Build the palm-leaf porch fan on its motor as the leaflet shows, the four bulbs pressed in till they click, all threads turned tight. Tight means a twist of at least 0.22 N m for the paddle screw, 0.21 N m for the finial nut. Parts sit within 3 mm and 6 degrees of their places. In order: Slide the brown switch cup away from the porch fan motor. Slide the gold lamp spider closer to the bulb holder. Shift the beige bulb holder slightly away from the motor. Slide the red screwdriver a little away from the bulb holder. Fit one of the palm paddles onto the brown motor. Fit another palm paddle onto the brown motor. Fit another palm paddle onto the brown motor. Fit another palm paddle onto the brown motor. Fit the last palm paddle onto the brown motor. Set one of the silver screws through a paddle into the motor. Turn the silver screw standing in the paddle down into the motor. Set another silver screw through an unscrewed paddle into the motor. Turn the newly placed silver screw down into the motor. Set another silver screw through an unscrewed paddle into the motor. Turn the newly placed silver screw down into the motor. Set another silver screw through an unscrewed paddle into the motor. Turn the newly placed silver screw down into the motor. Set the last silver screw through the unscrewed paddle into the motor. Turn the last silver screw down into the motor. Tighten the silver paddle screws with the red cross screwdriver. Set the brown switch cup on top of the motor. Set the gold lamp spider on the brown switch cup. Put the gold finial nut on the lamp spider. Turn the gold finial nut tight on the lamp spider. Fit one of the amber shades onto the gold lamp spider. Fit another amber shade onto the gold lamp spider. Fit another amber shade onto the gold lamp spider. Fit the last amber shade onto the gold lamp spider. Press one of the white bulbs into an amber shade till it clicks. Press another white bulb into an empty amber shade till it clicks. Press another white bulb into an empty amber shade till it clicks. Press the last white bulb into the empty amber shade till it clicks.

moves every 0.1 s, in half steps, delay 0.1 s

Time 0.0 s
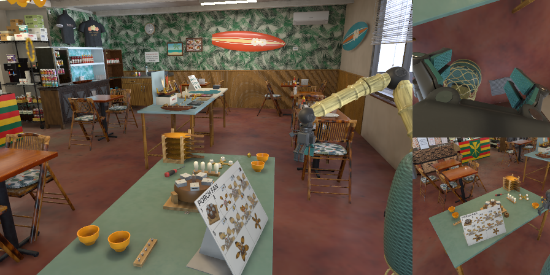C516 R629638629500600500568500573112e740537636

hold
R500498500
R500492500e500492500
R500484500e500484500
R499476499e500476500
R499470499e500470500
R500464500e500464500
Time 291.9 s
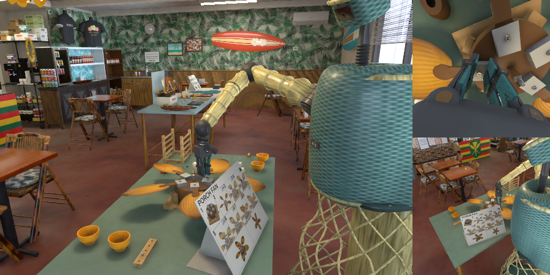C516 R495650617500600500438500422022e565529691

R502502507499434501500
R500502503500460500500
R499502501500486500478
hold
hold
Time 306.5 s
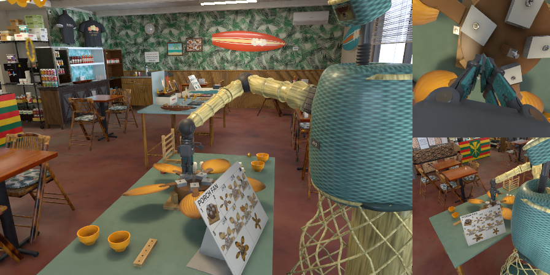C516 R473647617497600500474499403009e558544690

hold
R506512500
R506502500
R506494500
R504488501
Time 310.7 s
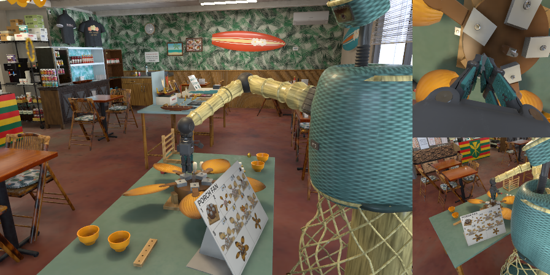C516 R474646617500600500475500403009e558544690

R501508496
R501510496
R500508497
hold
hold
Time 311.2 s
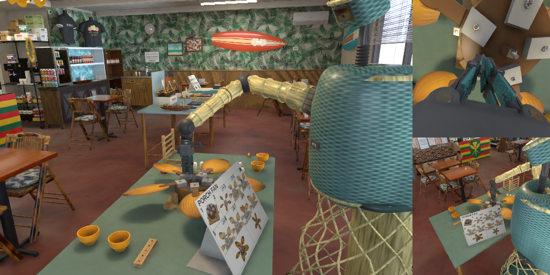C516 R474647617499600500475500403009e558544689

R501494499
R501488499
R500488500
hold
hold
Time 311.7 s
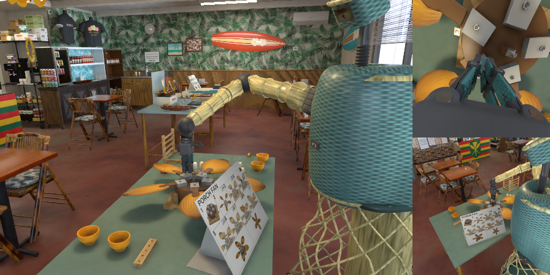C516 R474646617500600500475499403009e558543690

hold
R503504497
R506508497
R503510497
R501508499
R500504500
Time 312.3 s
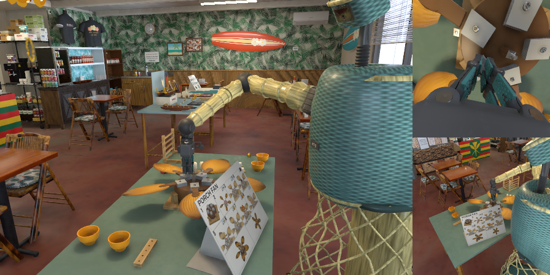C516 R474647616500600500475500403009e558544689

hold
hold
R500496500
R500488500
R501488499
hold
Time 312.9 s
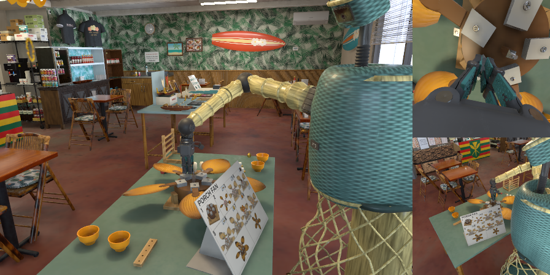C516 R474646617500600500475499403009e558543690

R501498499
hold
hold
R501504501
R503508500
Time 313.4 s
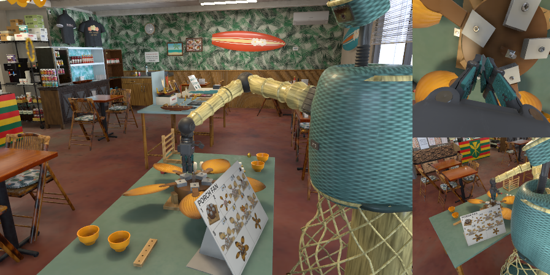C516 R474646617500600500475500403009e558543690

R503510500
R501508499
hold
hold
R500494500
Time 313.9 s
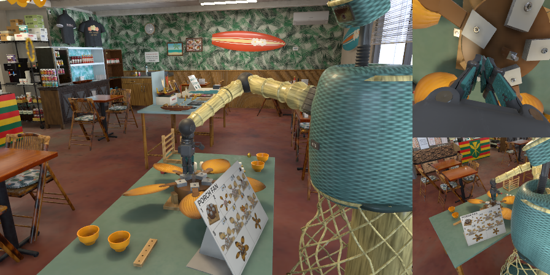C516 R475647617499600500475500403009e558544690

R500488500e503506503
R499488499
R501494499
hold
hold
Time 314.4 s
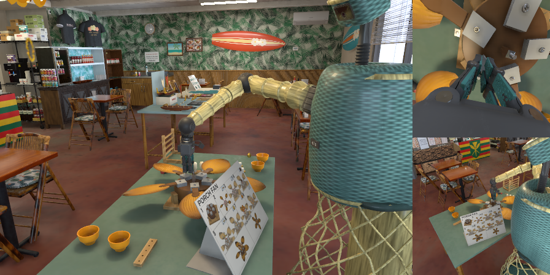C516 R475646617500600500475500403009e559544690

R500504500
R499508501
R499510501
R500508500
R501504499
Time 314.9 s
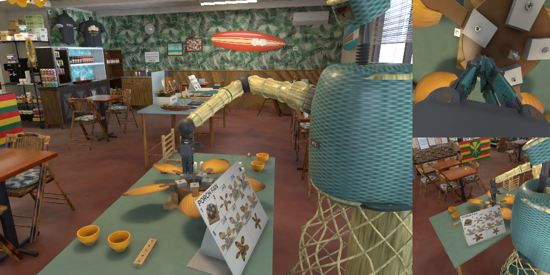C516 R474647617499600500475500403009e559544690

hold
hold
R501494499
R501488499
R501488499
hold
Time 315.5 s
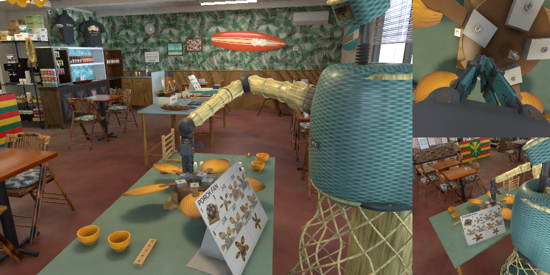C516 R474646617500600500475499403009e559544690

hold
hold
R500504500
R497508500
R499510499
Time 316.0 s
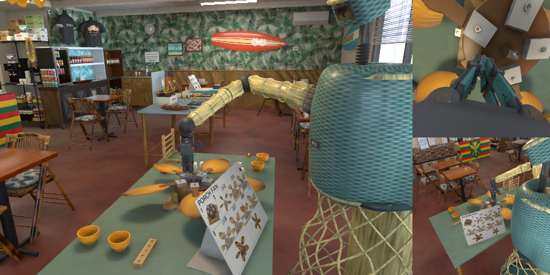C516 R474647617500600500475500403009e559544690

R500508497
hold
hold
R501494499
R500488500
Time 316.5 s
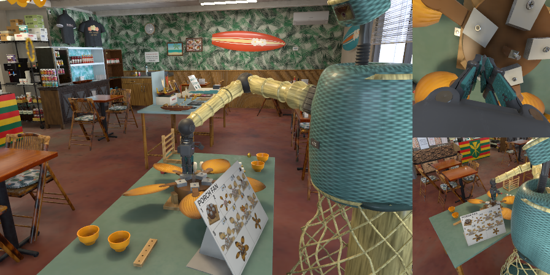C516 R474647617500600500475500403009e559544690

R500488500
R501494499
hold
hold
R497504497
R496508496
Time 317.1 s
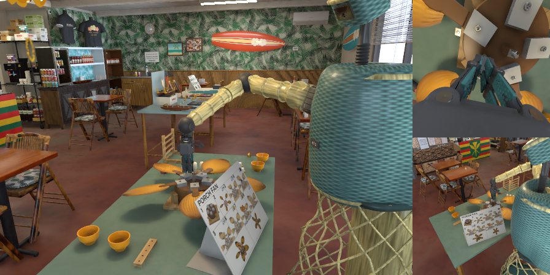C516 R474646617500600500475500403009e558544690

R497508497
R499508499
hold
hold
hold
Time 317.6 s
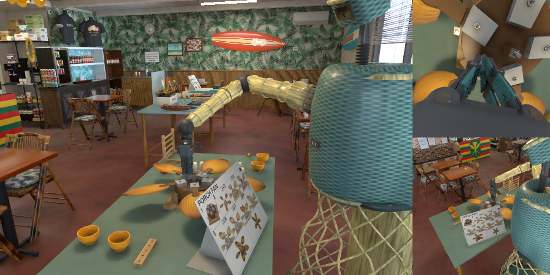C516 R473648617500600500475499403009e557544689

R501504499
R500508497
R500510497
R500508497
R501504499
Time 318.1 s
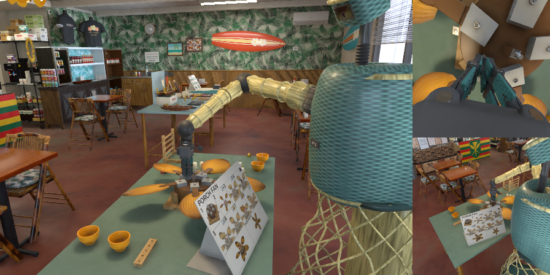C516 R473650617500600500475500403009e557544689

hold
R500502500
hold
R500502500500500500510
R501500499500500500509
hold
R504500498
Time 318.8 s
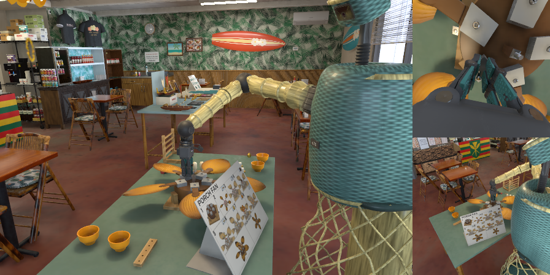C516 R473650617500600500475500403018e557544689

R506500500500500500482
hold
R501500499
hold
R501500499500504500500
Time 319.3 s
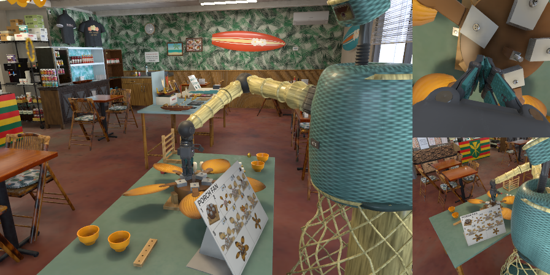C516 R474650617500600500475500403003e557544689

R501500496500524500500
R498500493499548499500e497504497
R495500490499572499500
R493500490501590499500e491500495
R491500492501600499500e484502491
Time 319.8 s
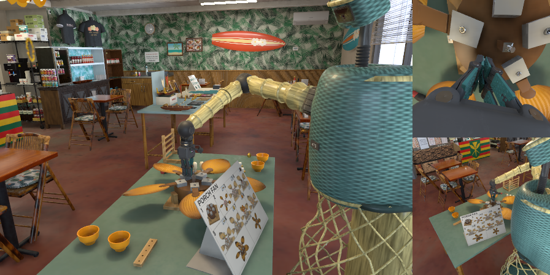C516 R473650615500600499437499423003e556544688

R491500492500602500500e490500493
R488500495500602500500e490494493
R487500496500600500500e491498495
R487500499500602500500e491496495
R489500500500604500500e491502495
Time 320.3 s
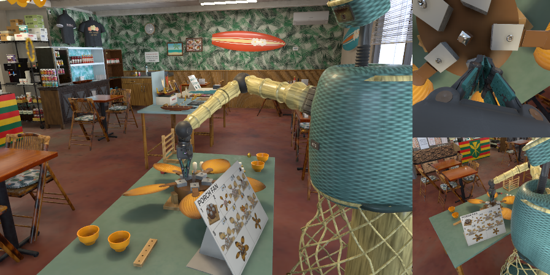C516 R470650614500600500400500507003e553544686

R489500503500606500500e494502497
R490500507500606500500e497498497
R492500509500606500500
R493500510500606500500e501502501
R495500512500606500500e504504504
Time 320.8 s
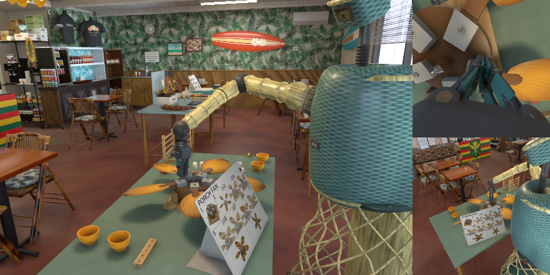C516 R467650616500600500452500588003e552544686

R499500513500606500500e504504504
R502500513500606500500e510500507
R505500513500604500500e507502504
R506500511500602500500e509506505
R507500510500602500500e510502507
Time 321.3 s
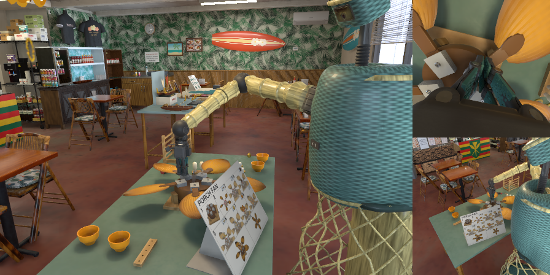C516 R467650619500600500548500588003e554544687

R510500507500600500500e509502505
R512500505500600500500e509504505
R513500504500602500500e509506505
R513500501500602500500e509502505
R514500497500600500500e507500504
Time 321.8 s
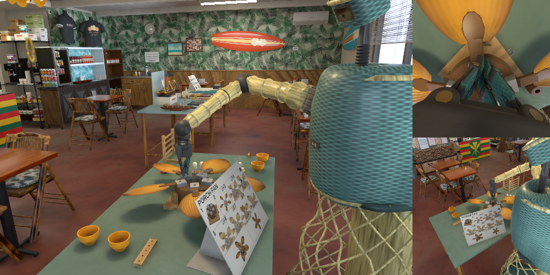C516 R470650622500600500599500511003e557545689

R513500495499594499500e509500505
R510500495499578499500e507502504
R507500496501556499500e501502501
R504498496501528499500e501500501
R500500497500508500500
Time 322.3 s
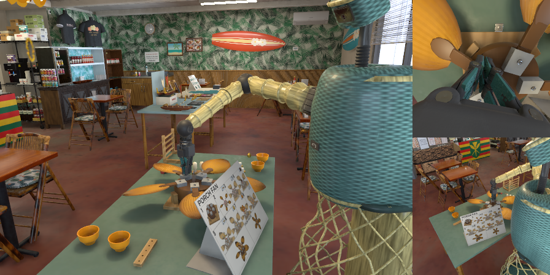C516 R473650621500600500583500444003e558545690

hold
R501500499
R501500499500492500500
R499500501500472500500
R494500503500448500500
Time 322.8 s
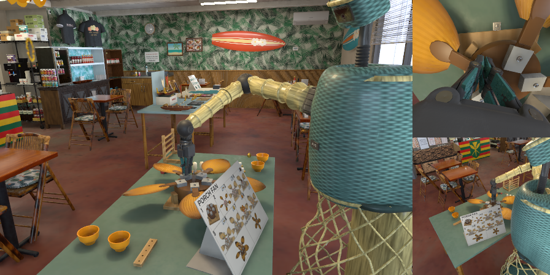C516 R472650621500600500585500447003e558545690

R490500502500422500500
R489498500500406500500e493498496
R489500498501402501500e493502496
R489500498501398501500e491500495
R488500495500398500500e491498495
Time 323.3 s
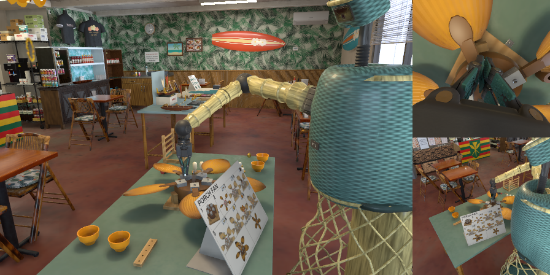C516 R470650621500600500597500524003e556545688

R490500493500398500500e486500492
R493500490501400501500e490496493
R492500488500400503500e490496493
R495500487500398500500e491502495
R495500487500396500500e490498493
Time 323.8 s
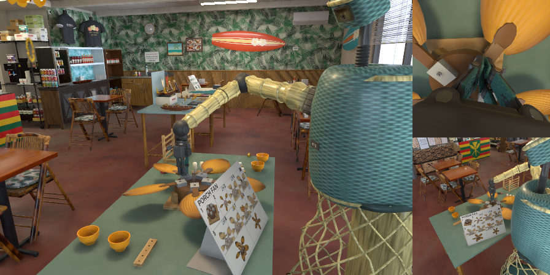C516 R467650619500600500536500593003e553544687

R500500486500394500500e491502495
R504500487500394500500e499498499
R507500487501396501500e499498499
R508500488501394501500e500502500
R507500490500398500500e503498503
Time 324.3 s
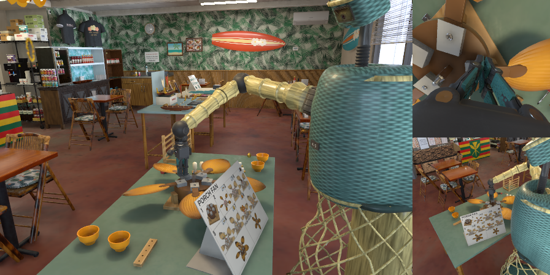C516 R467650616500600501441499581003e552544686

R510500493499416499500e503502503
R508500494500440500522
R504500496500470500500
R501500499
hold
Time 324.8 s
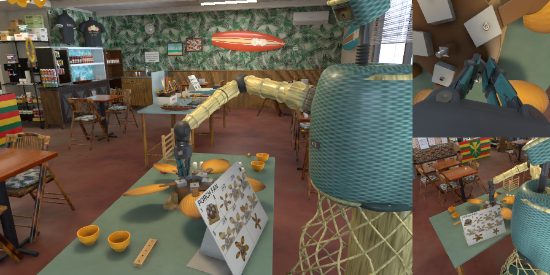C516 R469650614500600500407500536028e552544686

hold
hold
R500486500500504500500
R501470501503510500500
R503472503510534495500
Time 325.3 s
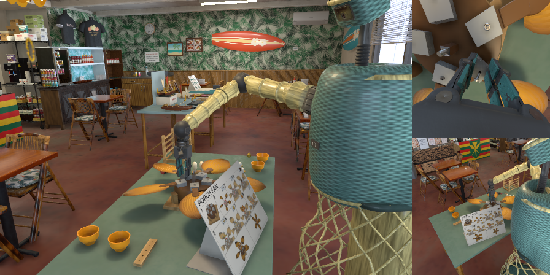C516 R469648614500600500408500538028e553543686

R504484504518560489503
R503492506522576482500e456486468
R503492506522584477500e455488463
R507494510519590474500e456494465
R509492511513590471500e471496476
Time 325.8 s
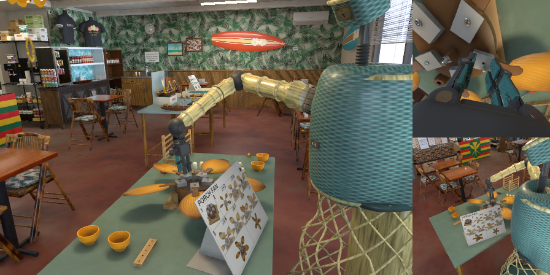C516 R470644616519598511448500585031e543539679

R512492511507588469500e481502485
R512494511505586469500e493512496
R512494514500588467500e507520510
R512494517493588469500e526524525
R512494517486588471500e542528537
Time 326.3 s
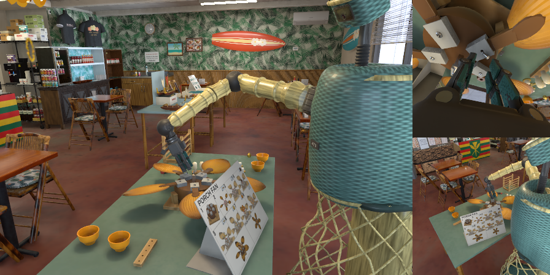C516 R473642620548587486530499596031e543543679

R510492515484588474500e558528546
R508494512479588478500e577532555
R506496511475588482500
R506496511471590487500
R505496510470590491500
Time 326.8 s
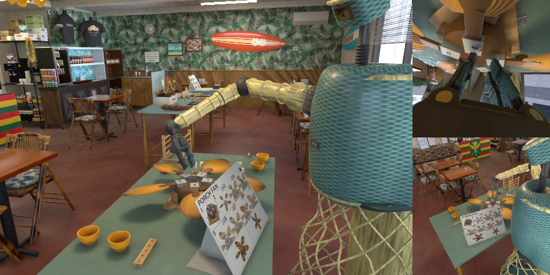C516 R475641624531569434591499542031e565551694

R503498508467588497500
R502498507468588503500
R502500507472584507500
R502502504475572509500
R503510500485546508500
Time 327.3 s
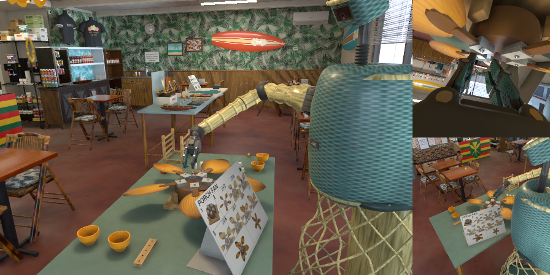C516 R475641627469546417594499465031e597560706

R503518497496520504500
R501514493
R504504493501502501500
hold
R503496494
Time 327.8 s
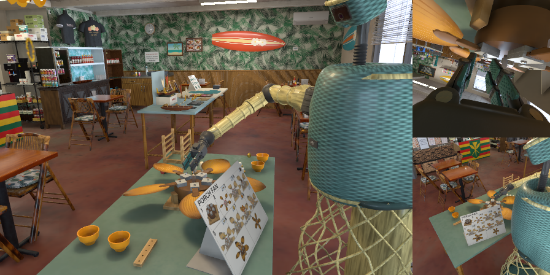C516 R475644627455541420587499451031e600561706

R498498493
hold
R498502493500498500490
R495504487
R492506482
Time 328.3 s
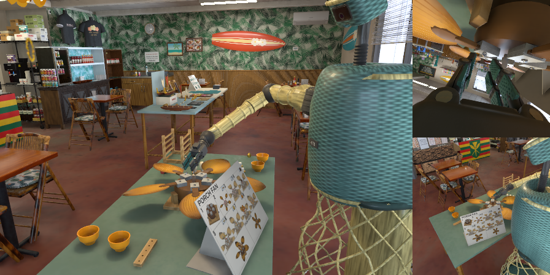C516 R475644625456541420587499451021e598561706

R491508483500498503500
R494508486
R495508490500500500500
R496508493
R497510497
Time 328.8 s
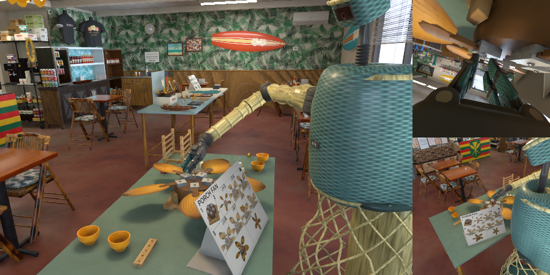C516 R473646621456541420588500452021e593560705

R499508499
hold
hold
R501504501
R503506506
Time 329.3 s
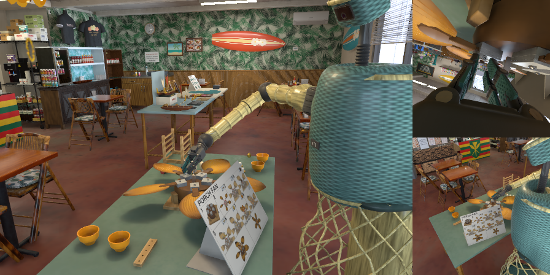C516 R472647621456540420588500452021e593560704

hold
R502506504501500499479
R503506506
R503506506501502499500
hold
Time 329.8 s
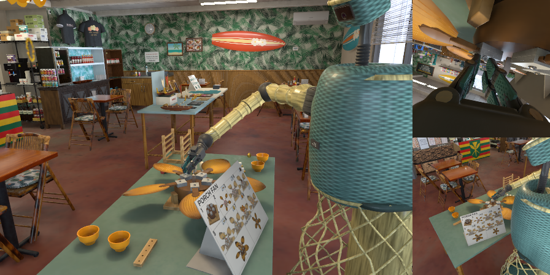C516 R473647622456540420588500452010e593560705

R503504500501500499500
hold
hold
R501490499504494498500
R503478497508484497500
R503478494520460494500
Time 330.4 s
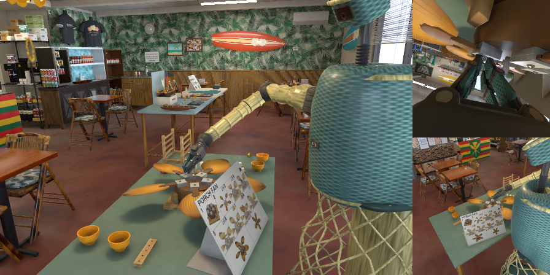C516 R473645622460543419590501457009e593560705

R505488494532434489500
R504496496542420490500e390468466
R506498497547414497500
R510496495545412504500
R508492494544412511500
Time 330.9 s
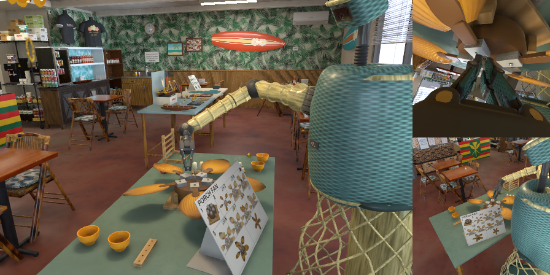C516 R475643622518572433596501526009e568550695

R505496491542414520500
R504496490539414526500
R505496491534412531500e461466472
R503496494527412536500e481478485
R503498497521412539500
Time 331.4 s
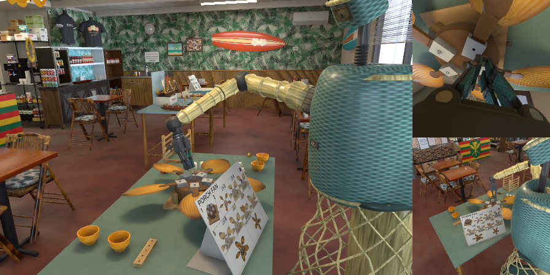C516 R476643621530594483547501588009e553540686

R501500501514414543500
R500506503506414544500e541508527
R500504500497414544500
R500502494492416544500
R501504490489424539500
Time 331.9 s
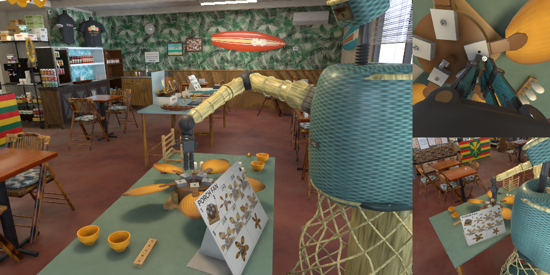C516 R475644621494600498468500595009e565542693

R501512493491452524500
R500522497493480510500
R500518500
R501506501
hold
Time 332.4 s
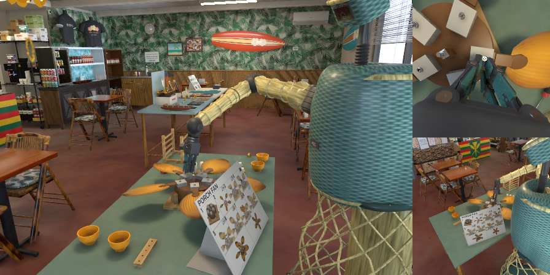C516 R475647621484598490447500585009e571546697

hold
hold
R498500496
R498502496
R499506499e494506497
